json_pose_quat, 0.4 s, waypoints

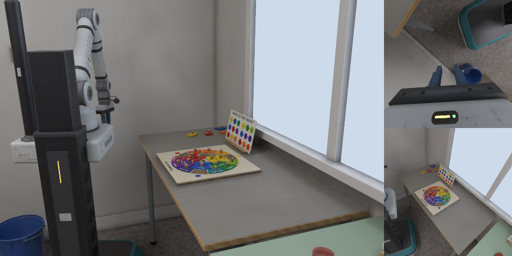R 459 -2 106, -1 0 -100, -94 35 0, 30. Base. Camera -1368 -529 575, 96 2 -26, 2 -100 -2
{"arm": {"position": [0.459, -0.002, 0.106], "rotation": [0.002, 0.572, -0.820, -0.002], "gripper": 0.030}, "base": [0.000, 0.000, 0.000]}

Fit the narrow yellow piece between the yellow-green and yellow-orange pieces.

{"arm": {"position": [0.459, -0.003, 0.106]}, "base": [0.073, -0.002, -0.107]}
